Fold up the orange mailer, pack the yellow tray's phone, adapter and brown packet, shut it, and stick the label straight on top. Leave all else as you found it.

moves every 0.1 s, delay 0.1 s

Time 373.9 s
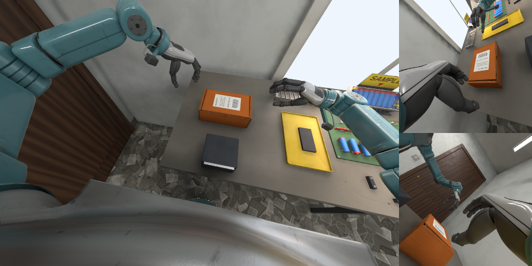C560 R568592337421553531446416506060t515509625i521584625m504584626e611573257 L486585350500600500411500453060t515491624i521416626m504415626e402546305

done
